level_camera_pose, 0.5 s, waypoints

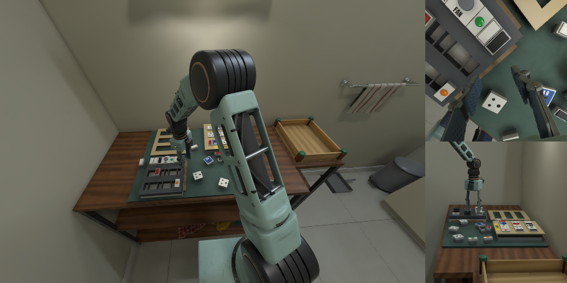R -145 604 474, 0 100 1, 38 -1 92, 57. Base. Camera 709, 0 70 71, 100 0 0
R464651368500600501538499592057 B500500500

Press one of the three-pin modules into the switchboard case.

R477653356500600500590500544057
